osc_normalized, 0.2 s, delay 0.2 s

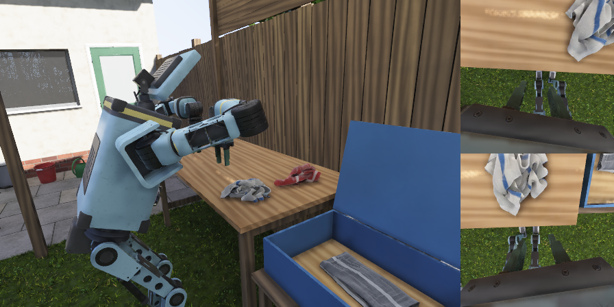R 366 -143 424, 1 0 -100, 18 -98 0, 45. L 364 130 426, -1 1 -100, -19 -98 -1, 43. Base. Camera -129 -1114 776, 46 84 -28, 87 -50 -6

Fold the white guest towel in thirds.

[0.007, 0.023, -0.050, -0.001, 0.001, 0.078, 0.18, 0.080, -0.014, -0.041, 0.000, 0.002, -0.195, 0.22, 0.000, 0.000, 0.000]
